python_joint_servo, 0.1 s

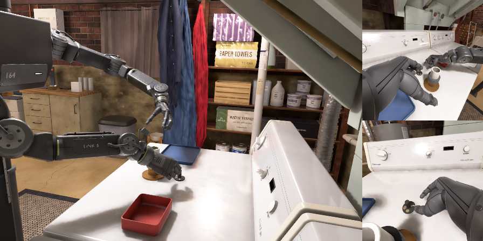R joints 31 4 -46 65 3 -33 85, 615 60 50, 22 67 -71, 95 -31 0, 12, tips 12 22 105, 13 57 105, 5 37 62, -9 33 55, -18 33 50. L joints 59 63 -82 84 143 -45 -27, 503 227 167, -33 -67 -67, -89 45 -1, 78, tips 13 6 104, 17 -85 105, 3 -85 105, -10 -85 102, -23 -83 88. Torso joints 919. Base. Camera 766 -728 424, -16 96 -23, 98 17 3
right.servo_j([0.544, 0.066, -0.810, 1.134, 0.044, -0.572, 1.492])
right.gripper.move(0.012)
right.move_thumb(0.012, 0.022, 0.105)
right.move_index(0.013, 0.057, 0.105)
right.move_middle(0.005, 0.037, 0.062)
right.move_ring(-0.009, 0.033, 0.055)
right.move_little(-0.018, 0.033, 0.050)
left.servo_j([1.028, 1.094, -1.429, 1.460, 2.497, -0.781, -0.476])
left.gripper.move(0.078)
left.move_thumb(0.013, 0.006, 0.104)
left.move_index(0.017, -0.085, 0.105)
left.move_middle(0.003, -0.085, 0.105)
left.move_ring(-0.010, -0.085, 0.102)
left.move_little(-0.023, -0.083, 0.088)
torso.move(0.919)
base.move(0.000, 0.000, 0.000)

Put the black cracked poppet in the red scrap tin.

right.servo_j([0.544, 0.066, -0.810, 1.133, 0.044, -0.571, 1.492])
right.move_index(0.013, 0.057, 0.106)
right.move_little(-0.018, 0.032, 0.050)
left.servo_j([1.012, 1.100, -1.418, 1.449, 2.527, -0.788, -0.475])
left.gripper.move(0.079)
left.move_thumb(0.013, 0.007, 0.104)
left.move_little(-0.023, -0.085, 0.087)
